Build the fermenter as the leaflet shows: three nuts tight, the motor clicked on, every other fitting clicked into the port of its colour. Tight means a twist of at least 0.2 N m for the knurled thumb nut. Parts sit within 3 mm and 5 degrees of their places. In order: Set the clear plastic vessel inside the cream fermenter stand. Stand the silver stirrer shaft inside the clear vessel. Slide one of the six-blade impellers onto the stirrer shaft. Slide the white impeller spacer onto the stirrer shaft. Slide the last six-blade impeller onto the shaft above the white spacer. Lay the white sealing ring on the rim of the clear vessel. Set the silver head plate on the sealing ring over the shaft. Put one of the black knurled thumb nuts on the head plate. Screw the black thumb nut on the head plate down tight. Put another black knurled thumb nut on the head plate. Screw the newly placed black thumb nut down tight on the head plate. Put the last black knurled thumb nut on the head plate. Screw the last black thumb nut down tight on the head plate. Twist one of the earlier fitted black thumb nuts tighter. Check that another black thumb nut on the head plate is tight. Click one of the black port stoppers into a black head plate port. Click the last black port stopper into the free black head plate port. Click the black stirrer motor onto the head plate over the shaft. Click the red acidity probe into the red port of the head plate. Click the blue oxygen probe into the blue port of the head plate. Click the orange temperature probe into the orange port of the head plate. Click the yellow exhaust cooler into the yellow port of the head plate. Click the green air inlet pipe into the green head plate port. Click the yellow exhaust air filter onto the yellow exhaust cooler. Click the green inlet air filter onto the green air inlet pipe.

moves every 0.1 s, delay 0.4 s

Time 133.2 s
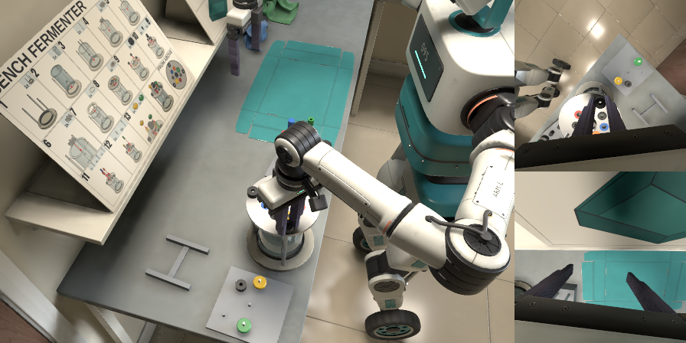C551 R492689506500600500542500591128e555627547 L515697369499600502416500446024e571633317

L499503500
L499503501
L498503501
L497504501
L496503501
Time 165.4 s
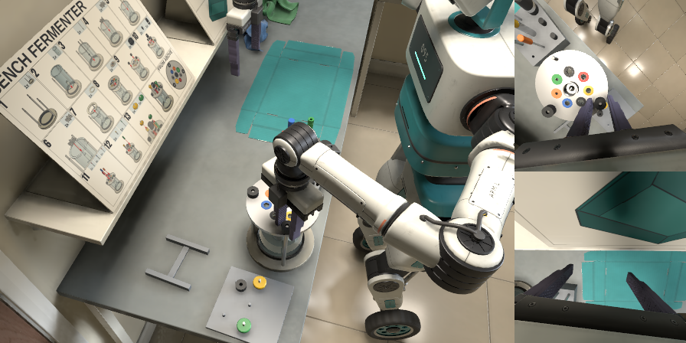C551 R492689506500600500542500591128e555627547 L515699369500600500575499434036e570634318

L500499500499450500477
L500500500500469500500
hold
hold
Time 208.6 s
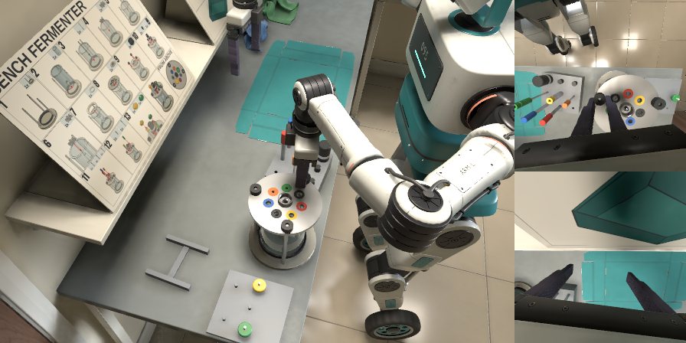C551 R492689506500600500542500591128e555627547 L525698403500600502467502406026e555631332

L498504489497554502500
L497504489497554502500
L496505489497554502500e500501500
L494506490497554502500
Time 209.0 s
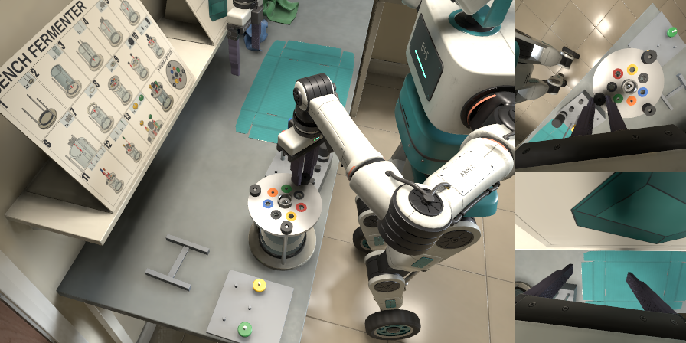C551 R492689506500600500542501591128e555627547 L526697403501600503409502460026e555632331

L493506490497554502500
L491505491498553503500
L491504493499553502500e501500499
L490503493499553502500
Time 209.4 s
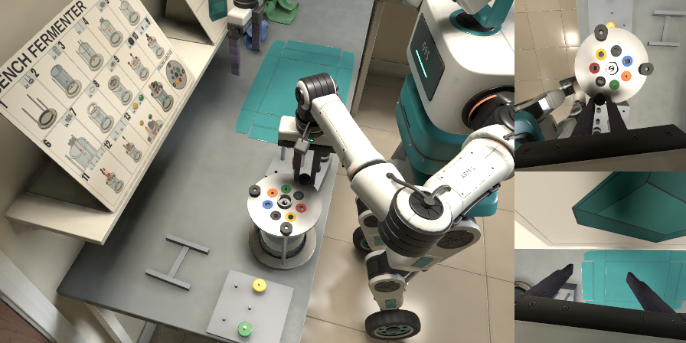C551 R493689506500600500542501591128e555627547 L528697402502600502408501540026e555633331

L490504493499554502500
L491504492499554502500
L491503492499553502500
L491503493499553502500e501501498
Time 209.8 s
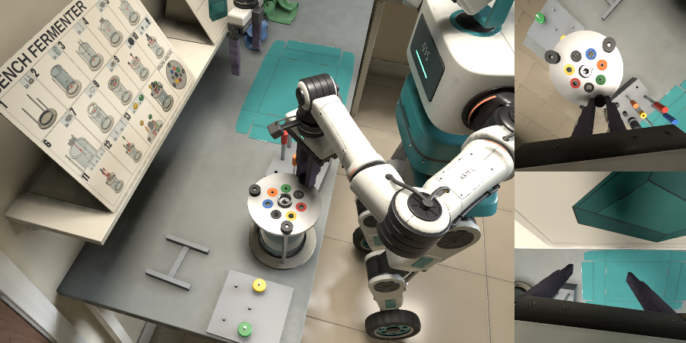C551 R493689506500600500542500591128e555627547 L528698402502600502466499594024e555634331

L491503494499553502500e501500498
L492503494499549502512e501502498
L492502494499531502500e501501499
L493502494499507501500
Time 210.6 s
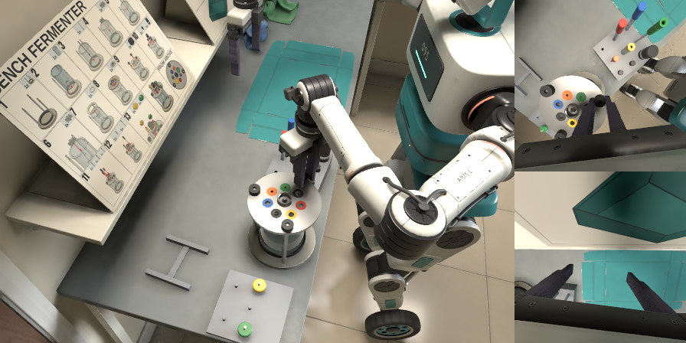C551 R492689506500600500542500591128e555627547 L526698401501600500581499558036e554636331

L493501495499443501500e502495498
L495500494499444501500
L496500494498444501500
L498501495498444500500
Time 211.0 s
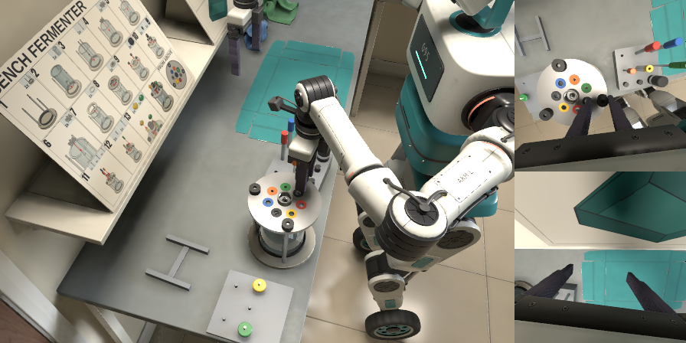C551 R492689506500600500542500591128e555627547 L527698402501600501523499597038e554636331

L499501496499445500500
L499500498500445500500e502496498
L500500500500445500500
L500500500500446500500
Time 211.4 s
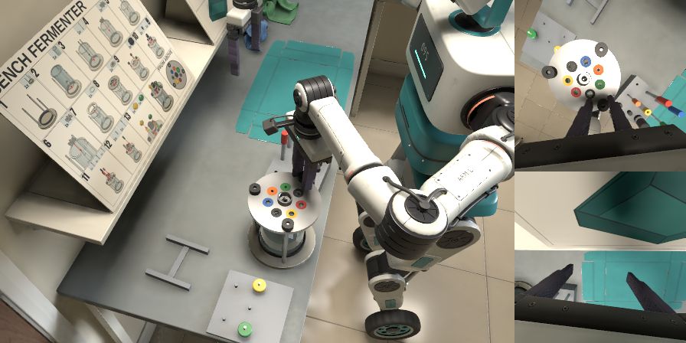C551 R492689506500600500542500591128e555627547 L525698401500600500444500583036e555635331

L500500500500446500500
L500500500500446500500e501496499
L500500501500446500500
L498500501500446500500
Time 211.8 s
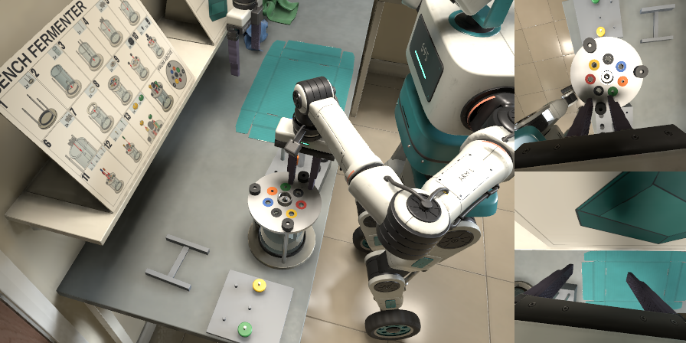C551 R492689506500600500542500591128e555627547 L525699400500600500401500515036e555634331

L496500500500445501500e501494500
L494500499500445501500
L493500498500445501500
L492500497499445502500
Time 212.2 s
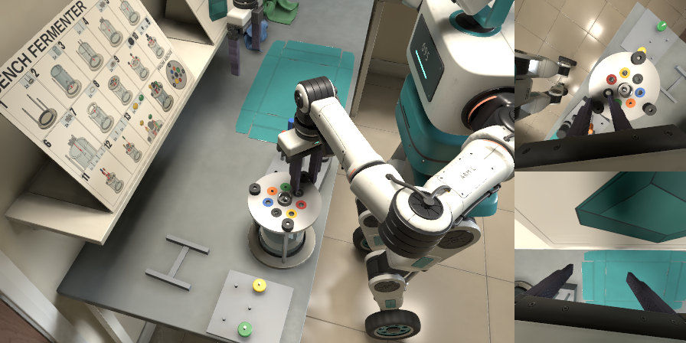C551 R492689506500600500542500591128e555627547 L527699400501600500422501438037e555633331

L494500494498445501500
L498500494499445500500e502494499
L498500495499445500500
L499500496499445500500
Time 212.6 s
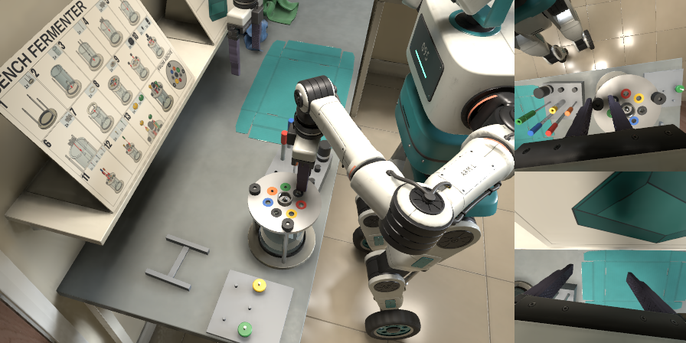C551 R492689506500600500542500591128e555627547 L526699402500600501492501400037e555631331

L500500498499446500500
L500500500500446500500
L500500500500446500500e501495500
L500500500500450500476
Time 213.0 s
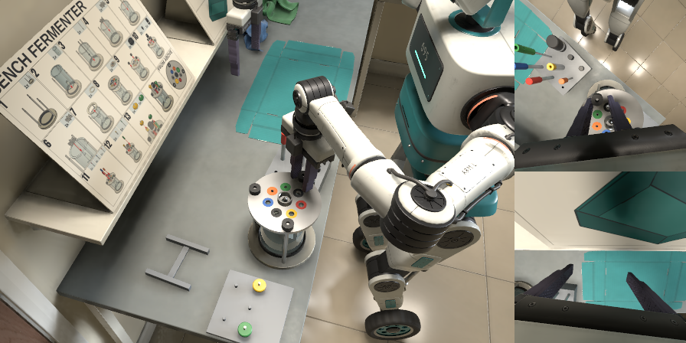C551 R492689506500600500542500591128e555627547 L525699400500600501568501427036e556629331

L500500500500470500500
L500500500500490499500
hold
hold
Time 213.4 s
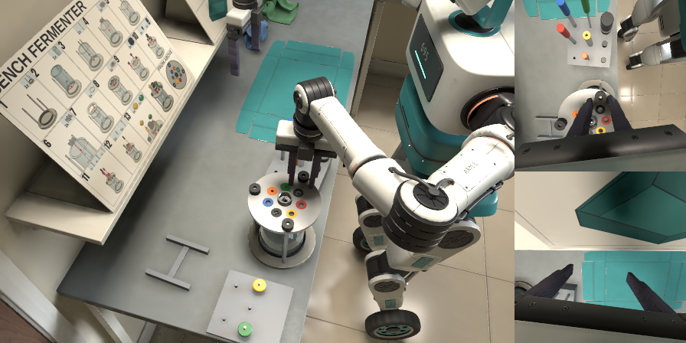C551 R492689506500600500542500591128e555627547 L525698400499600501600501498036e556628331

R499501500
hold
hold
hold
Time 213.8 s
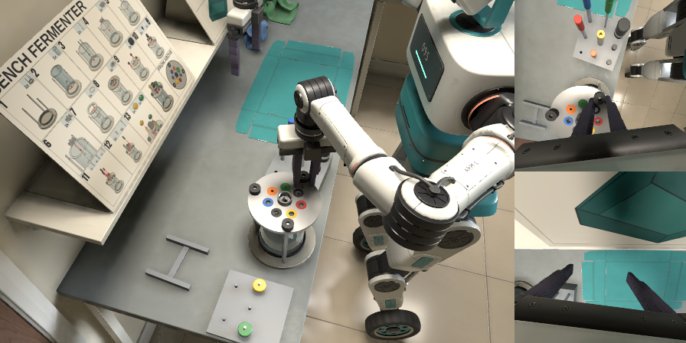C551 R493689506500600500542500591128e555627547 L527699400501600500600499506025e556628331

L494500500500522502500
L494500500500543502500
L496500500500551502500e500501500
L498500500500552501500e501501498
L500500499500552500500
L502500498500553500500
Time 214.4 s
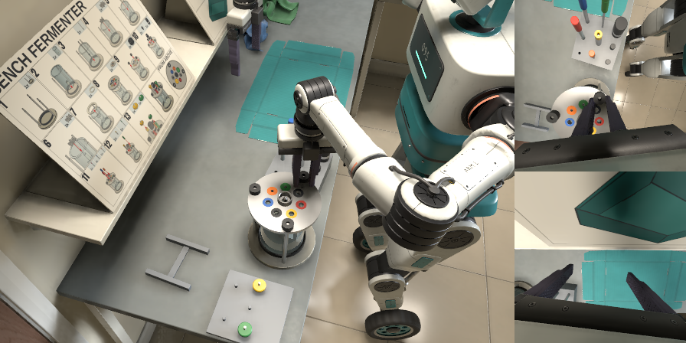C551 R492689506500600500542500591128e555627547 L526699400501600500599499484025e555629331

L504500497500553500500
L504500495499550500500e502501497
L501500494499538500500
L500500493499525500500
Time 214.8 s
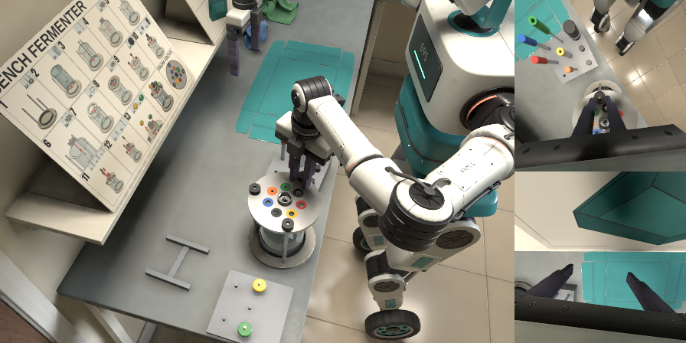C551 R492689506500600500542500591128e555627547 L524699401500600501560501420024e555630332

L501501492498519500500
L501501492498518501500
L501502491498518501500
L500502491497518500500
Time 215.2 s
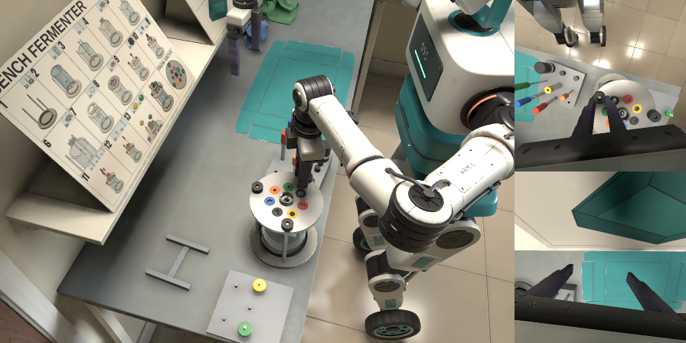C551 R492689506500600500542500591128e555627547 L525698402500600502500502400024e555631331

L500503490497518500500
L500503490497518500500
L500503489497518500500
L500503489496517500500
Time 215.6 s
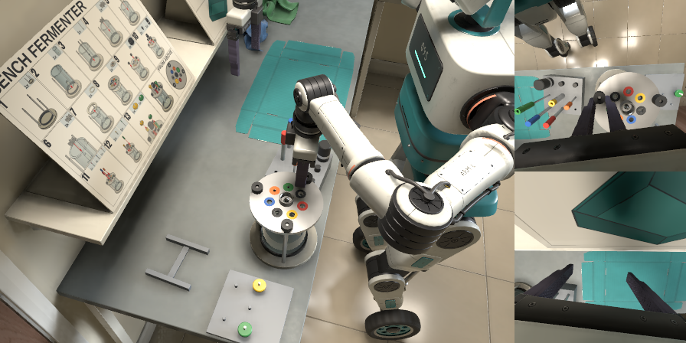C551 R492689506500600500542500591128e555627547 L525698403499600503474503403024e555631331

L500504489496517500500
L500504489496518500500
L499505488496518501500
L499505488496518501500e501498499
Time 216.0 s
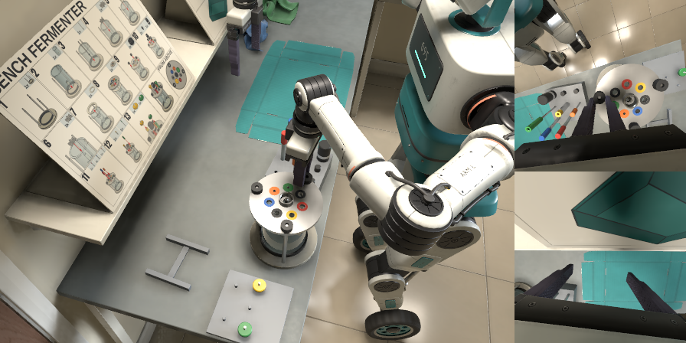C551 R492689506500600500542500591128e555627547 L525698403500600504450503414024e555632331

L499505488496517501500
L498506488496517501500
L498506488496518501500
L497506488495520501500
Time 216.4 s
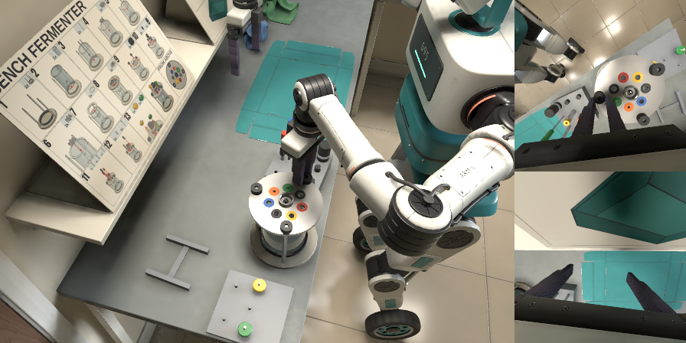C551 R492689506500600500542501591128e555627547 L526697403500600504429503430024e555632331

L497506488496532501500
L496507488496544502500
L494507488497545502500
L493508488497541502500e501500499
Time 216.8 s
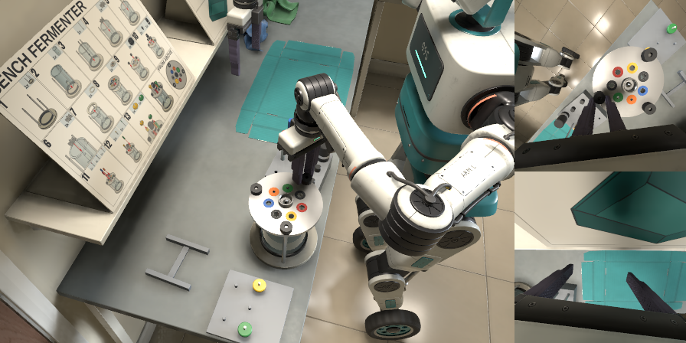C551 R493689506500600500542501591128e555627547 L526697403501600504413502451024e555632331

L491508489498538503500
L489509490498536503500
L488509491498528502500
L488508491498518502500
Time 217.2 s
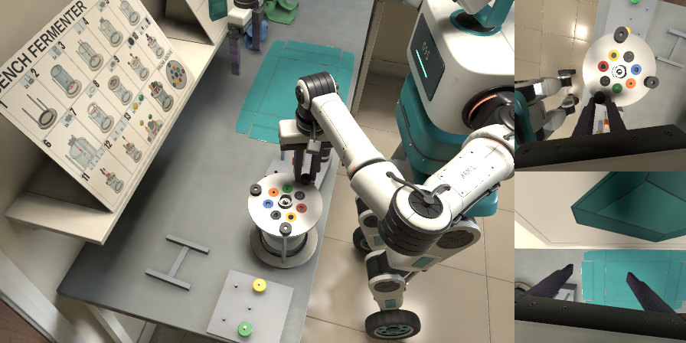C551 R493689506499600500542501591128e555627547 L528697403502600502400502509024e555633331

L488508491498513502500
L488508490498512502500
L488508490498512502500
L489508490498514502500
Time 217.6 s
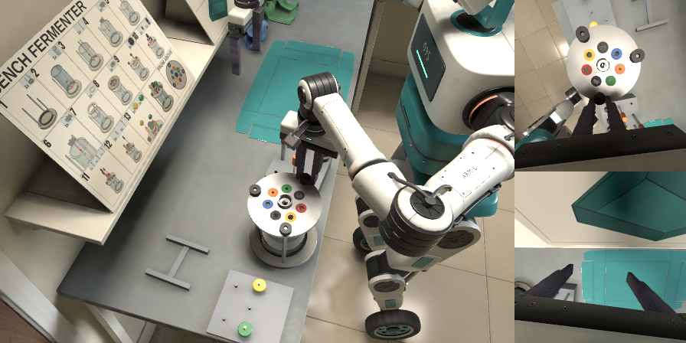C551 R493689506499600500542501591128e555627547 L528697403502600502415500553024e555634331

L489508490498523502500
L489508490497532502500
L488508490497536502500e499501501
L489508490497537502500e499501501
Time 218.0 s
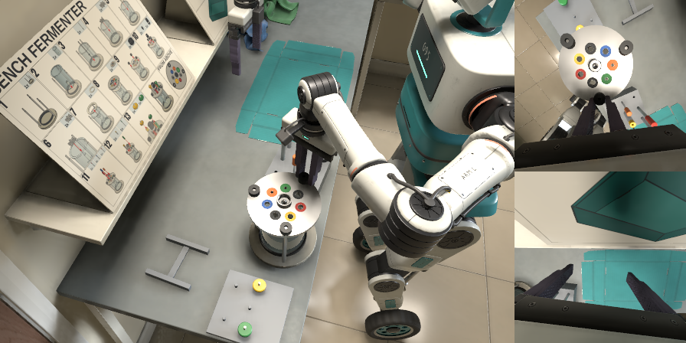C551 R493689506499600500542501591128e555627547 L528697403501600503428499569024e555634331

L489507490497537502500e499501501
L489507490497537502500
L489506490497537502500
L490506490497537502500
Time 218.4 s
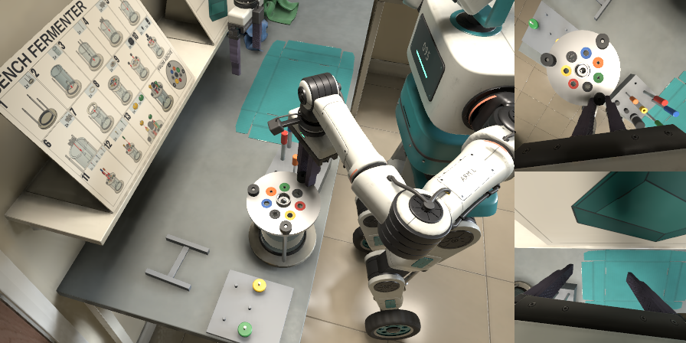C551 R493689506499600500542501591128e555627547 L528697403501600503469498595024e555635331

L490506490497537502500
L491505491497536502500
L491504491497536502500
L491504492498534502500e500499500
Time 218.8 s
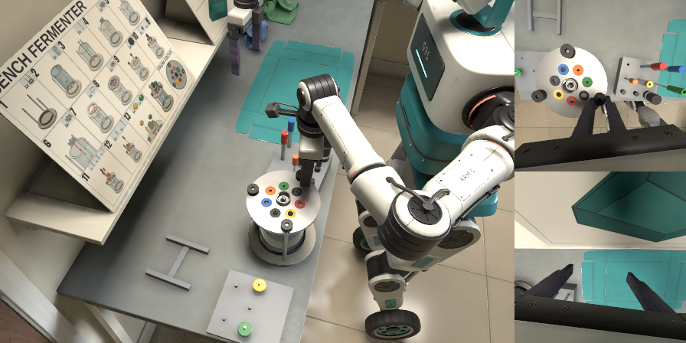C551 R493689506500600500542501591128e555627547 L528698403501600503527496596024e555636331

L492503492498521502500
hold
hold
L499501499500500500500
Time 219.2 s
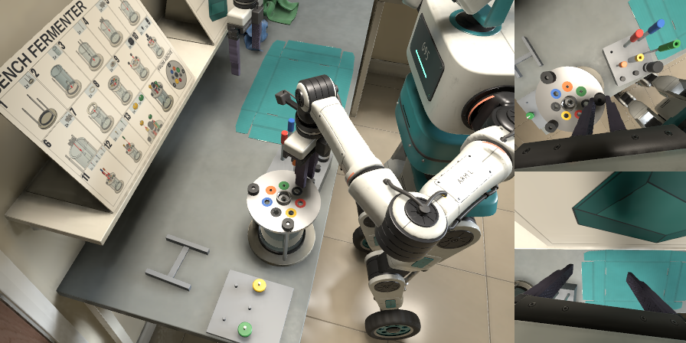C551 R493689506500600500542500591128e555627547 L527698402501600502574498567024e555637331

hold
hold
hold
hold
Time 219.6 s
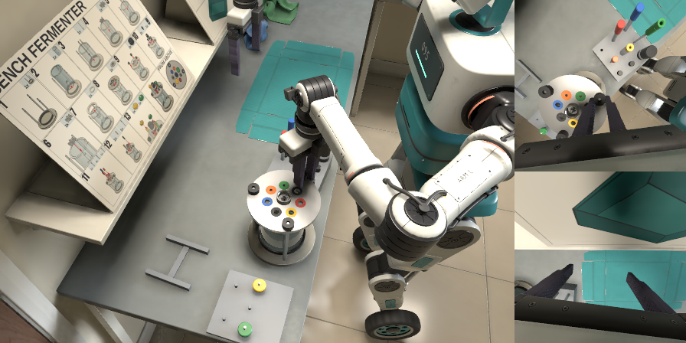C551 R492689506500600500542500591128e555627547 L527698402501600502582498557024e554636331

L500500499500500500500
hold
hold
hold
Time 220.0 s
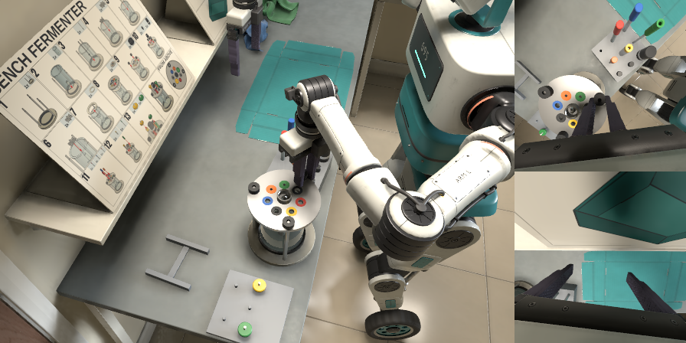C551 R492689506500600500542500591128e555627547 L527699403501600502583498556024e554637332

hold
L496499492499499500512
L493499488499495501500
L492499488498477501500
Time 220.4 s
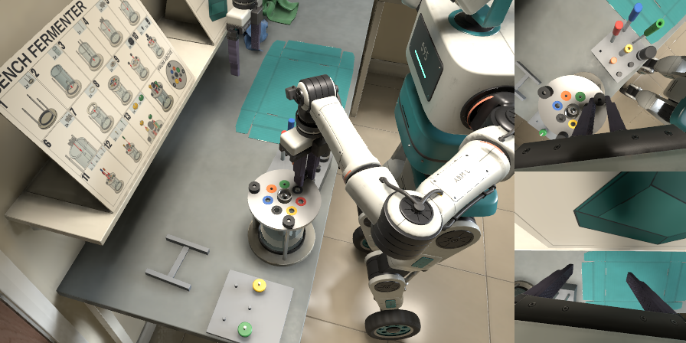C551 R492689506500600500542500591128e555627547 L527699403501600502583498556024e554637332

L494499493499457500500
L492499496499447501500
L493499498500446501500e501495500
L496500500500446501500
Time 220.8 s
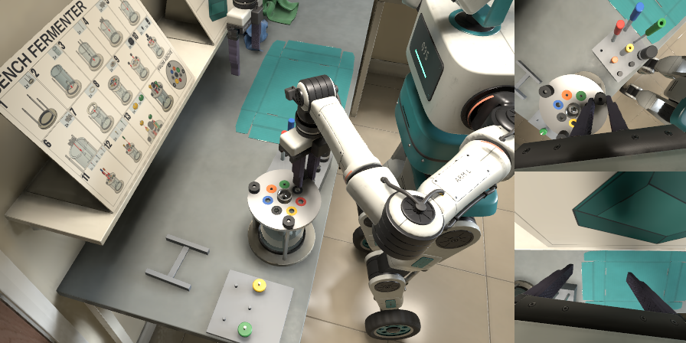C551 R492689506500600500542500591128e555627547 L527699402501600501579499561038e555637331

L495500501500445502500
L493500503500445502500
L495500504501446501500
L497499504501446501500e500495501
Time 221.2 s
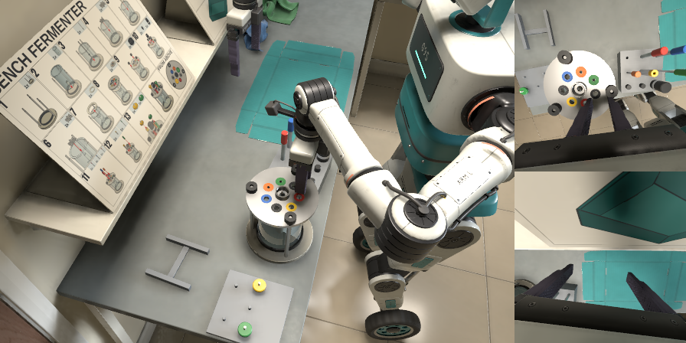C551 R492689506500600500542500591128e555627547 L527699400501600500516500599036e555635331

L497499505501450501478
L496499505501469501500
hold
hold
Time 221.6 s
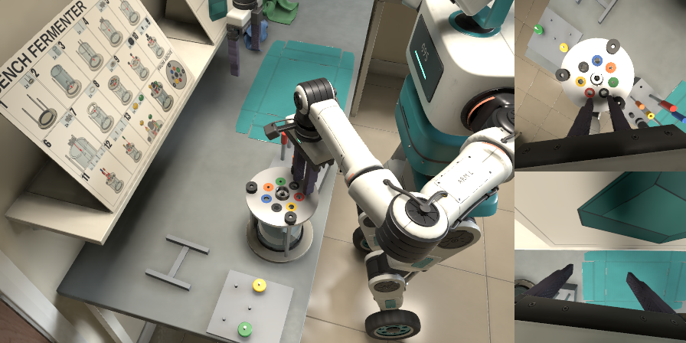C551 R492689505500600500542500591128e555627547 L526699399501600499440501580034e555635331

hold
hold
hold
hold
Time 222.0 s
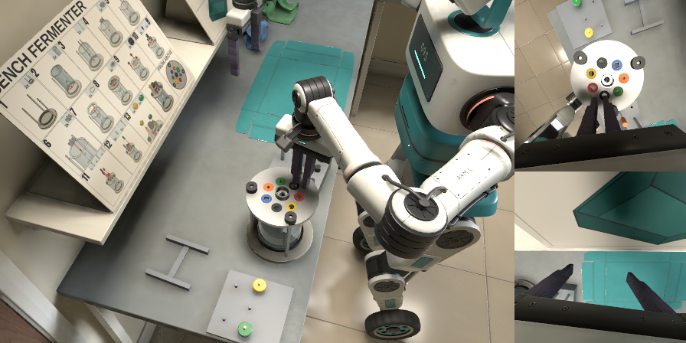C551 R492689506500600500542500591128e555627547 L525699400500600500415500552012e555634331

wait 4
L500491500
L500482501500500500528
L498485509
L496493517
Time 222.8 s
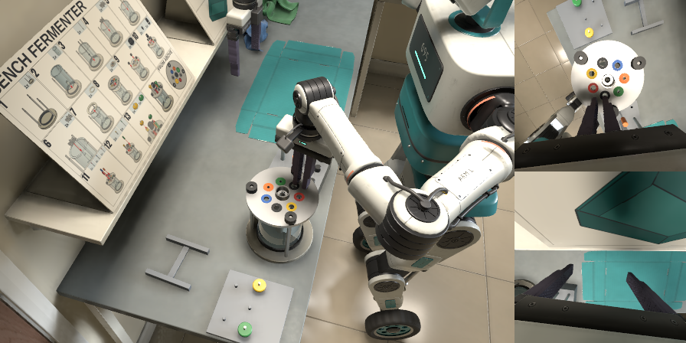C551 R492689506500600500542500591128e555627547 L525699400500600500415500552012e555634331

L494497520
L494498518
L497499511
hold
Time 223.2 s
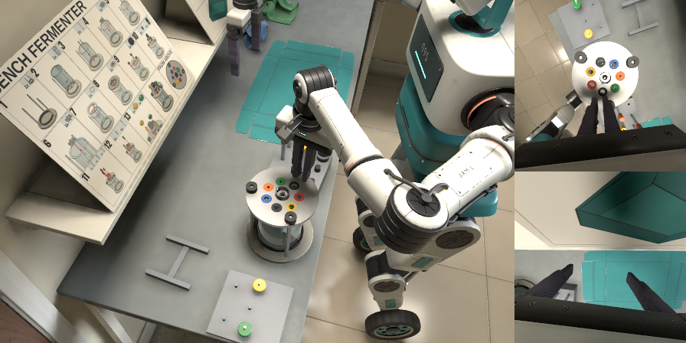C551 R492689506500600500542500591128e555627547 L524693404500600500415500552012e552632334

hold
L500500500
hold
hold
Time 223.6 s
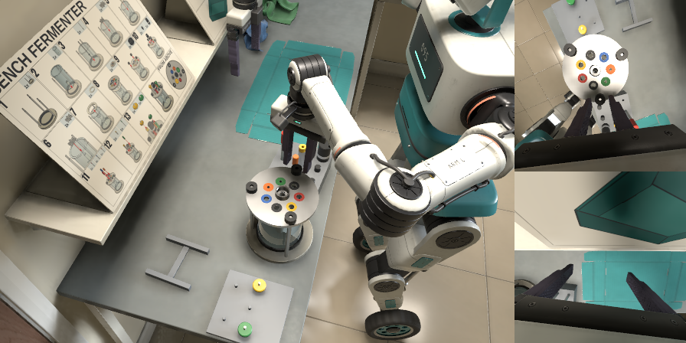C551 R492689506500600500542500591128e555627547 L523693409500600500415500552040e549631339

L500508500
L500515500
L500514499
L500508500500500500472
L500504500500501499500
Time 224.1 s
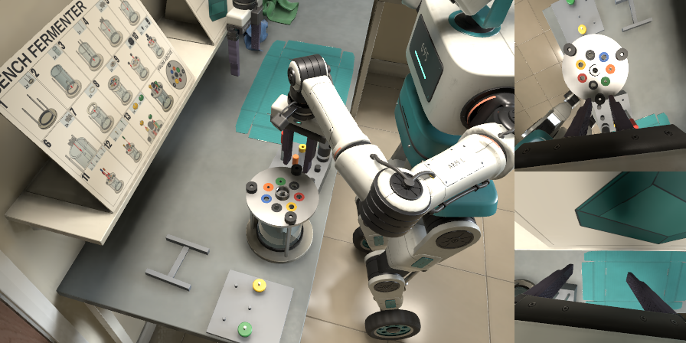C551 R492689506500600500542500591128e555627547 L523694409500600500415500552040e549632339

hold
L500500500500501500500
hold
hold
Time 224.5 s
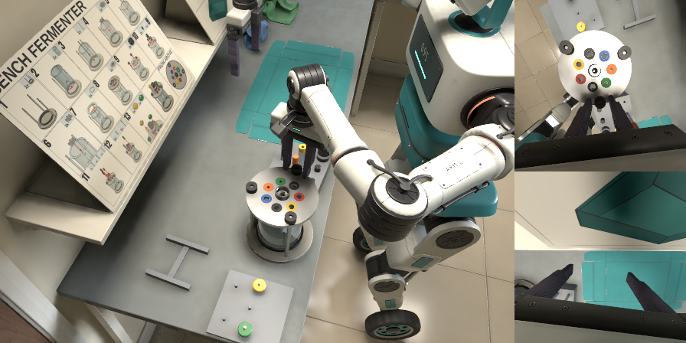C551 R492689506500600500542500591128e555627547 L523698409500600500415500553040e549634339

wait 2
L500500500500510501500
L500500500500521501500
L500500500501525500500
L500500500501524500500e501498499
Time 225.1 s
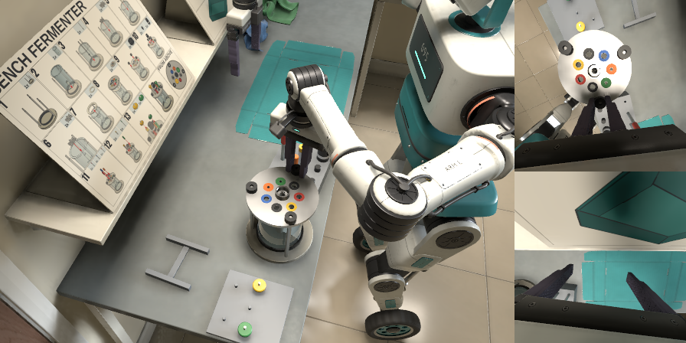C551 R492689506500600500542500591128e555627547 L523698409501600500416501554025e549634339

L500500500500524500500
L500500500500525500500
L500500500500525500500
L500500500500524500500
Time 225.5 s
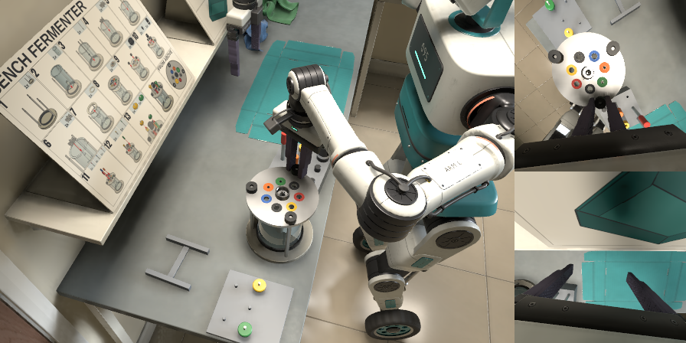C551 R492689506500600500542500591128e555627547 L523698409500600500435500576025e549634339

L500500500500524500500
L500500500500524500500
L500500500500524500500
L500499500500525500500
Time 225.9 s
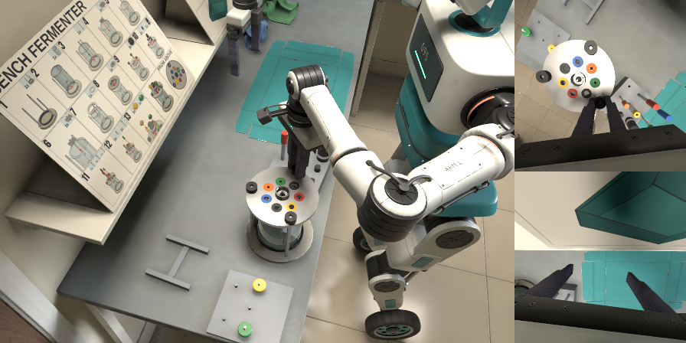C551 R492689506500600500542500591128e555627547 L523698409500600500467500595025e549634339

L500499500500525500500
L500499500501524500500
L500499500501524500500
L500499500500523500500e500499500
